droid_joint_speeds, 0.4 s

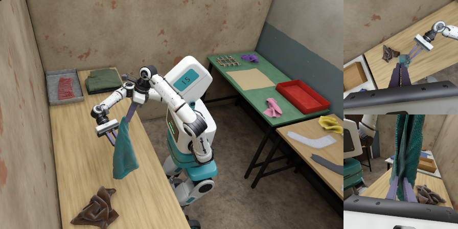R joints 91 28 -88 75 -23 70 -79, 454 55 1039, -38 86 -34, 92 40 0, 18. L joints 159 13 -112 65 135 -104 33, 419 95 1292, 34 3 -94, -23 -97 -12, 4. Torso joints 282. Base. Camera 577 1001 2134, -29 -70 -66, -95 29 11

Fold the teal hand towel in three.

[-0.01, -0.03, 0.00, 0.04, -0.01, -0.07, 0.03, 0.86, 0.00, 0.00, 0.00, 0.00, 0.00, 0.00, 0.00, 1.00, 0.000, 0.000, 0.000, 0.000]
